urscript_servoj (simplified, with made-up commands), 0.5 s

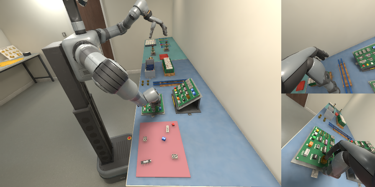R joints 51 84 -105 121 19 -5 38, 399 -202 906, 1 2 -100, 51 86 2, 13, tips 17 24 124, 25 63 123, 6 44 75, -13 40 66. L joints 74 60 -45 123 65 -98 71, 549 96 1323, 0 0 -100, -100 0 0, 96, tips 17 13 122, 29 -106 123, 6 -107 125, -18 -107 121. Torso joints 803. Base. Camera 221 -877 1509, 11 82 -56, 97 -22 -12
right: servoj([0.8834, 1.4650, -1.8334, 2.1119, 0.3398, -0.0869, 0.6549])
right: rq_move(221)
right: set_thumb([0.017, 0.024, 0.124])
right: set_index([0.025, 0.063, 0.123])
right: set_middle([0.006, 0.044, 0.075])
right: set_ring([-0.013, 0.040, 0.066])
left: servoj([1.2873, 1.0472, -0.7908, 2.1443, 1.1426, -1.7082, 1.2433])
left: rq_move(0)
left: set_thumb([0.017, 0.013, 0.122])
left: set_index([0.029, -0.106, 0.123])
left: set_middle([0.006, -0.107, 0.125])
left: set_ring([-0.018, -0.107, 0.121])
set_torso([0.803])
set_base([0.000, 0.000, 0.0000])

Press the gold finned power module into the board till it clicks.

right: servoj([0.7596, 1.6408, -1.7299, 2.1654, 0.3167, -0.0680, 0.7088])
right: rq_move(231)
right: set_thumb([0.017, 0.027, 0.123])
right: set_index([0.026, 0.066, 0.125])
right: set_middle([0.006, 0.044, 0.076])
right: set_ring([-0.013, 0.040, 0.067])
left: servoj([1.2904, 1.0476, -0.7880, 2.1479, 1.1459, -1.7127, 1.2461])
set_base([0.000, 0.000, -0.0002])
